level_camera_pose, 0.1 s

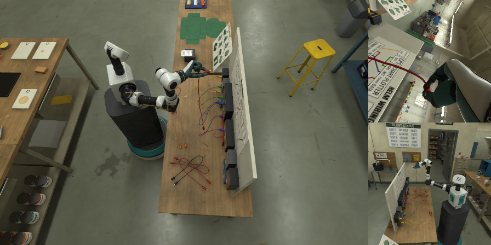R 75 832 750, 97 23 0, 1 -4 100, 3, tips 15 35 124, 16 60 125, 7 45 62, -10 43 56, -22 42 51. Base. Camera 1562, -4 88 47, 100 5 0
R519708438597523500501496600003t500500500i500500500m500500500r500500500l500500500 B500500500

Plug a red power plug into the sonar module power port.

R519708436597524498502497600000t504532485i507467482r500500501
